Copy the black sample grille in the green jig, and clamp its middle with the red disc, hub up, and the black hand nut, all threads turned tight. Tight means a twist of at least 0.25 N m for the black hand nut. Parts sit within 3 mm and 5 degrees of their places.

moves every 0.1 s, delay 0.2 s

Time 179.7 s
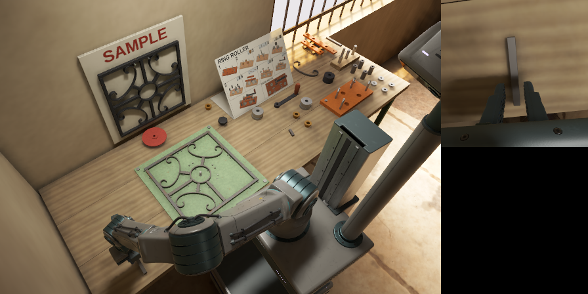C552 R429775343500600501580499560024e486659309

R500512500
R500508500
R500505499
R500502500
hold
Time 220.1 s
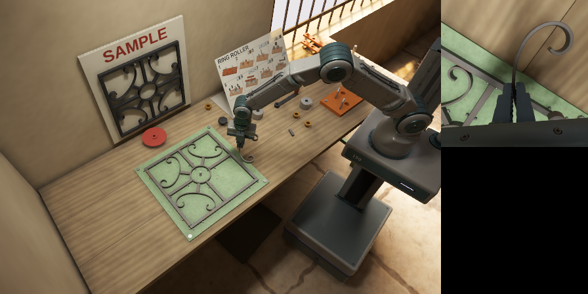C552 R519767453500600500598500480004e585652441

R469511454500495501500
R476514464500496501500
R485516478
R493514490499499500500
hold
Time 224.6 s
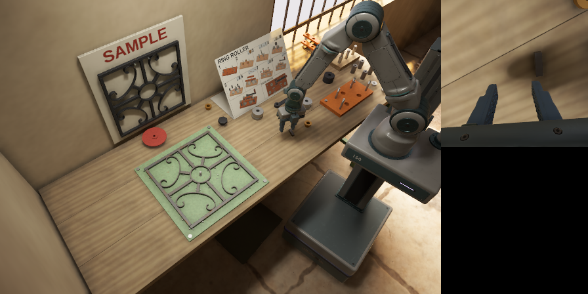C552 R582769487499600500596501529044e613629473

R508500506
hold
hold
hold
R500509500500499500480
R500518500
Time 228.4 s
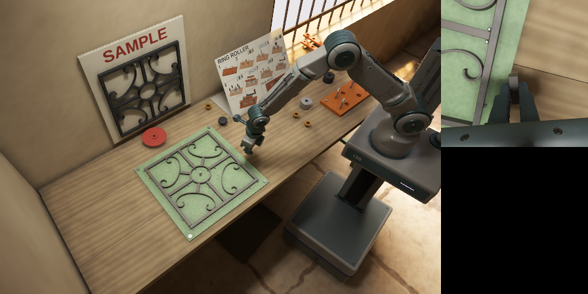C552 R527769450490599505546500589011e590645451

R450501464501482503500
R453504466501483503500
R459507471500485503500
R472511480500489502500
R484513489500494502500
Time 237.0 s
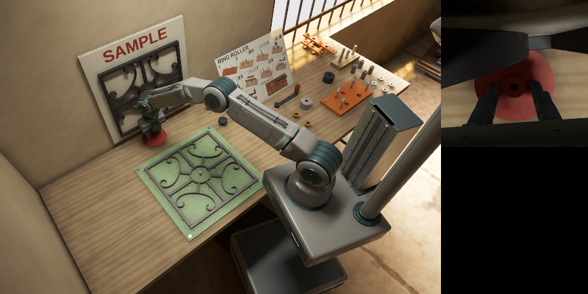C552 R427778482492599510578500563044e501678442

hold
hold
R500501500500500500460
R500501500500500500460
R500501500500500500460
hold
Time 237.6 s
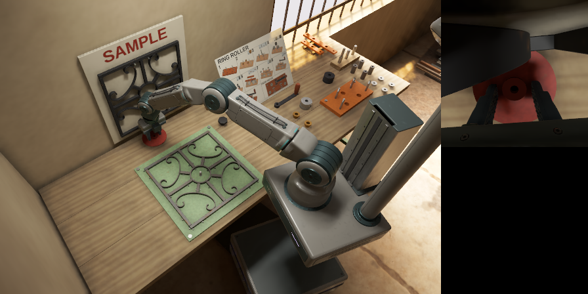C552 R427779482492599510578500563030e501679442

R501496500
R501488499
R505480495
R515477486
R527480476
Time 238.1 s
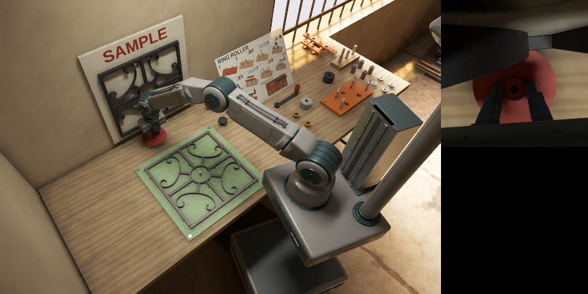C552 R428775481492599510578500563031e502675441

R538486466e517449489
R544493459e519451486
R548497456
R549498456
R549499456
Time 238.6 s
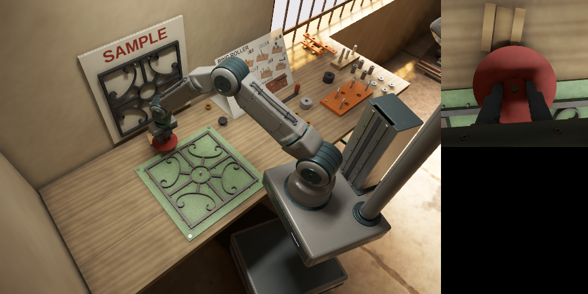C552 R447769464492599510578500563031e511650434

R549499455
R549500456
R546500457
R543502460
R534505469
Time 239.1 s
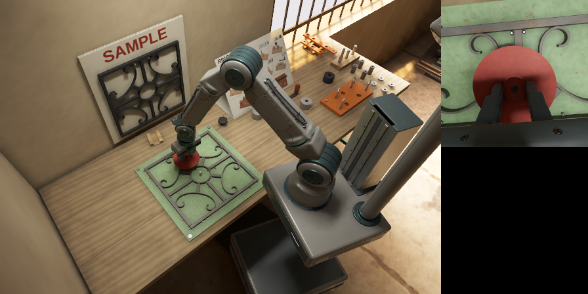C552 R471769441492599510578501563031e517634420

R523509480
R511508490
R504504496
hold
hold
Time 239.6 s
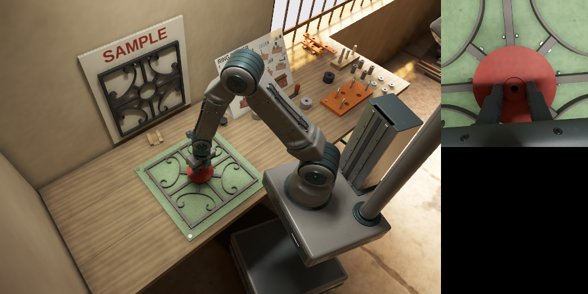C552 R482773431492599509578500563031e516632413

hold
R500500500
R500502500
R500503500
R500502500
R500502500
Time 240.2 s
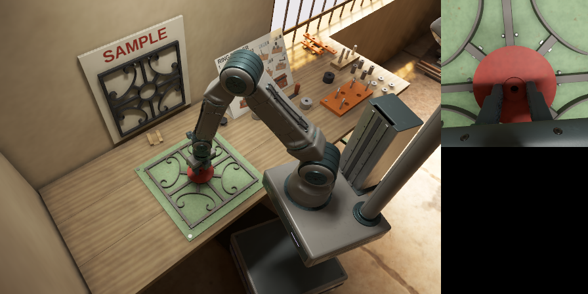C552 R482774431492599509578500562031e515633413

R500503500
R500505500
R500505500
R501504500
R500503500
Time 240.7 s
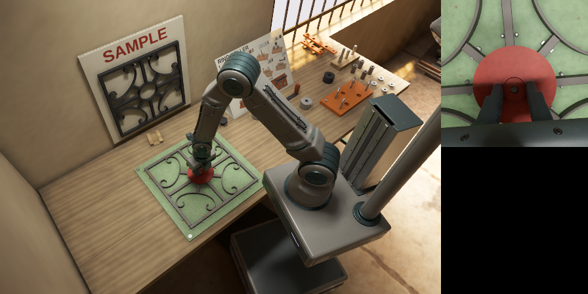C552 R482776431492599509578500562031e513635413

hold
R500501500
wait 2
R500501500500500500510
R500501500500500500508
hold
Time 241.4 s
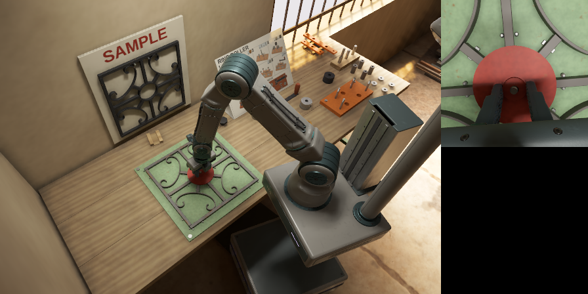C552 R482777431492599509578500563034e512635413

hold
R500497500
R501488500
R503481507500496500500
R506480519499488499500
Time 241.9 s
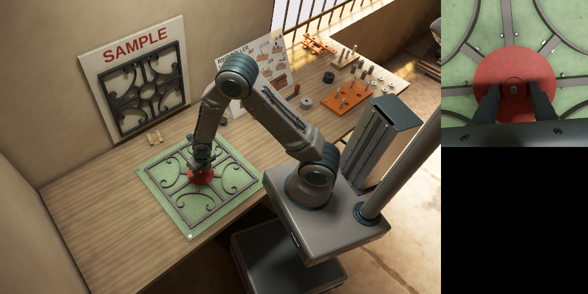C552 R482775431492599509578500563039e514634413

R511484536499479498527
R514489550499471498500
R517493558498466497500e545506567
R519496562498463497500e549513568
R520496565499462497500e549517560
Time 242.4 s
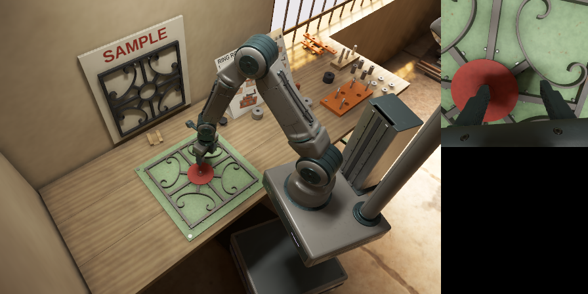C552 R488768450493600504547500588066e530631435

R520497564500462497500
R520497563500462497500
R520497564500462497500
R520496563500463498500
R519496560501464498500
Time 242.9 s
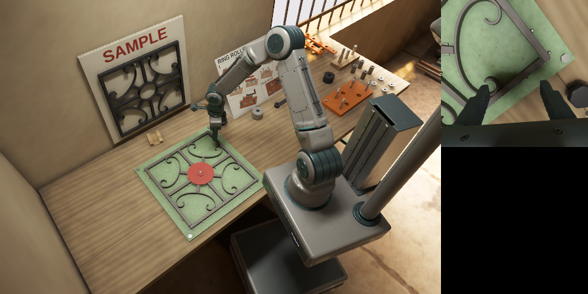C552 R498766483496600500481500598066e554641461

R516497551501469498500e524524522
R511499538501477498500e516519516
R507499522501487499500
R502499509501494500500
hold
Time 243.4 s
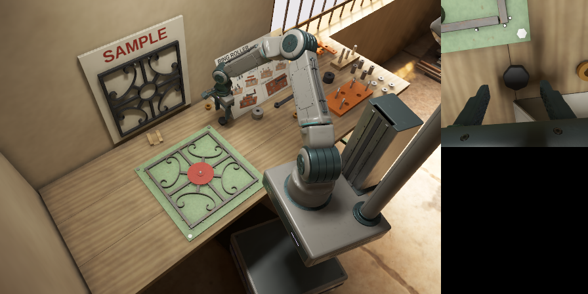C552 R506765506500600499438500579066e565652471

hold
R501505498500501500492
R501511496
R500517496
R499519498
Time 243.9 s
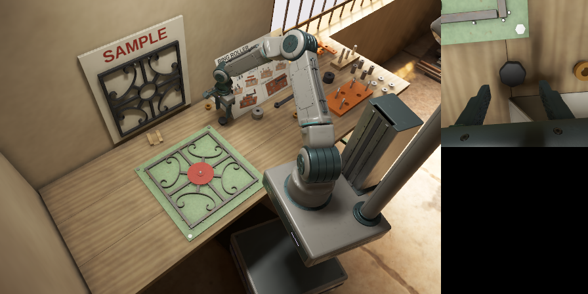C552 R506767505500600500438500578058e565653471

R500520499
R500519500
R500517500
R500515500
R500510500
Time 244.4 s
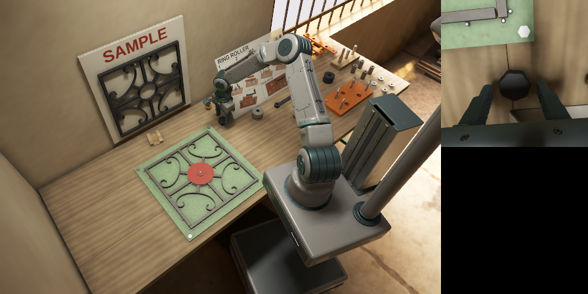C552 R506777505500600500438500578058e562658474

R500506500
hold
hold
hold
R500500500500500500460
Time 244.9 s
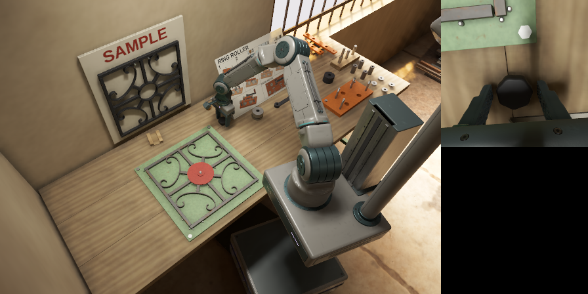C552 R506780505499600500438500578058e561660474

R500500500500500500460
R500500500500500500460
R500500500500500500490
R500495500500500500490
R500487499500500500490
R499480494500496500500e507488495
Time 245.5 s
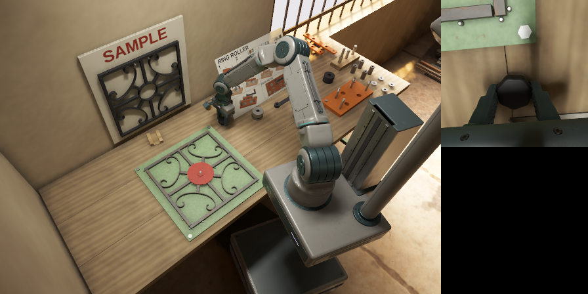C552 R506779505499600500438500578042e561660474

R496476485500490500500e507484493
R492478474500482500500e504482491
R488484464500474500500e499484490
R486492456500468500500e495488491
R485496453500466500500e492490492
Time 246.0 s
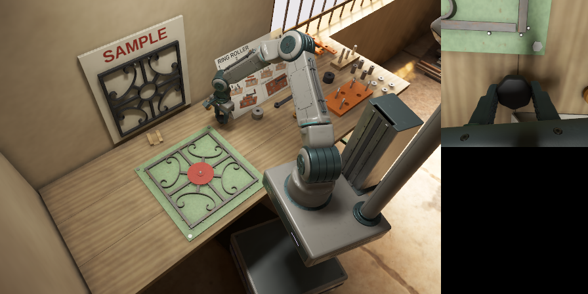C552 R503769495499600500421499561042e563652470

R485497451500466500500e490493494
R485498450500465500500
R485499450500465500500
R484498451500465500500
R484498451499466499500
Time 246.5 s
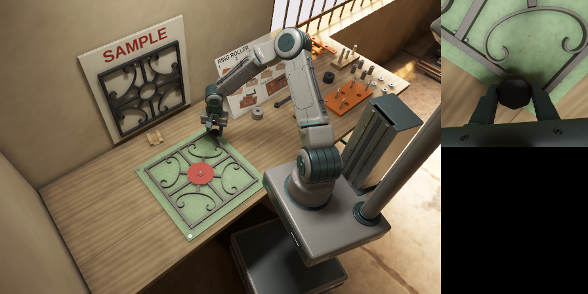C552 R495768470499600500400499503042e558647466

R485498451499466499500e483502496
R485498452500466500500e483504496
R485498452500466500500
R486499454499467500500
R487501458499470500500
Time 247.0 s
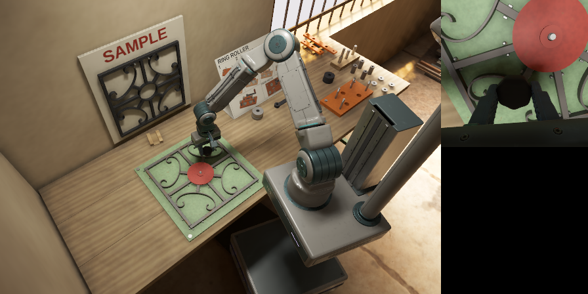C552 R486767445500600500417500444042e548648463

R490503467500477500500
R493505478500486500500
R496506489500493500500
R499503497499497501500
hold
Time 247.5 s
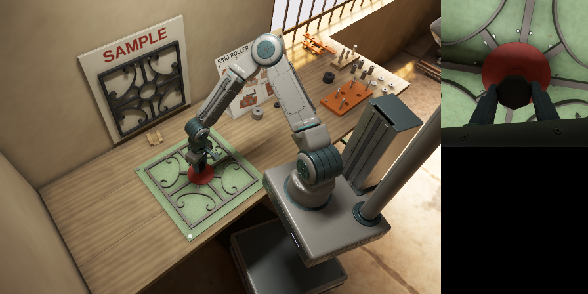C552 R482769430500600500442500419042e539650461

R500499500500500500500
R500500500
hold
R500502500
R500504500500500499500
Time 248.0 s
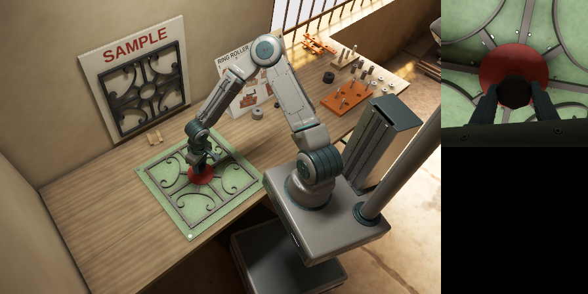C552 R482769430500600499443499418042e539651461

R500506500
R500505500
R500503500
R500503500
hold
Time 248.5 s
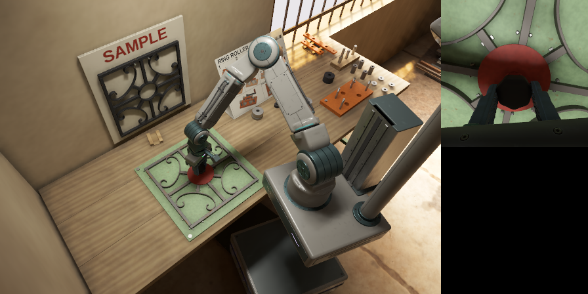C552 R482771430501600499443500418042e537652461

hold
R501501499500511500500e500502501
R501501499499524500500
R501501499499539500500
R500501499500551500500
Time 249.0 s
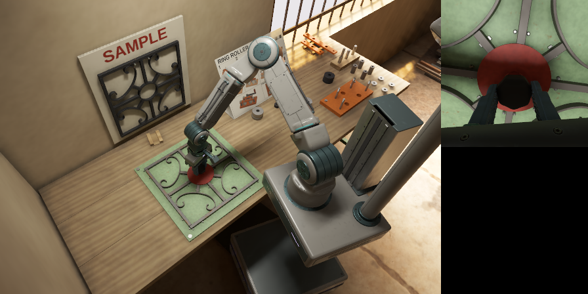C552 R481771430501600499431500428042e537652461

R500501499500558500500e493487486
R500501499500560500500
R500501500500560500500
R500501500500560500500e490486482
R500501500500559500500
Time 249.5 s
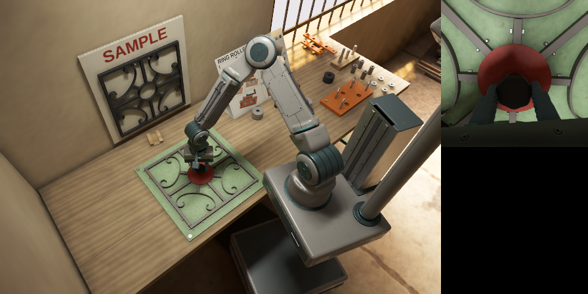C552 R482771431500600498402500518042e533645453

R500501500500559500500
R500501500501559500500e489488477
R500501500501559500500
R500501500501559500500
R500501500501559500500
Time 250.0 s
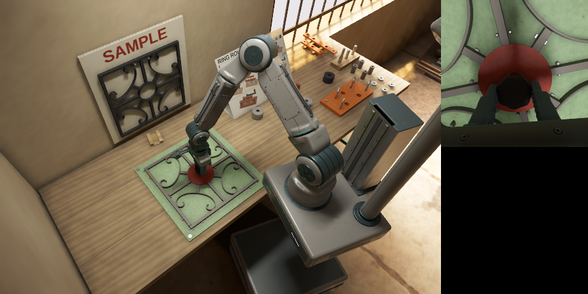C552 R482771431499600499468501595042e528639443

R500501500501560500500
R500501500501560500500e488494477
R501501500501559500500
R501501500500559499500
R501501500500559499500
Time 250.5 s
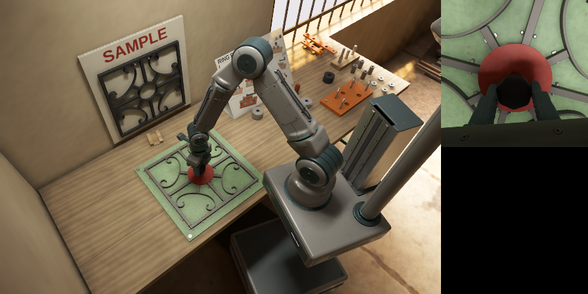C552 R482772431499600500567501574042e523634431

R501501500500559499500
R501501500501559499500
R501501500501559499500
R501502500500559499500
R501502500500559500500e492501484
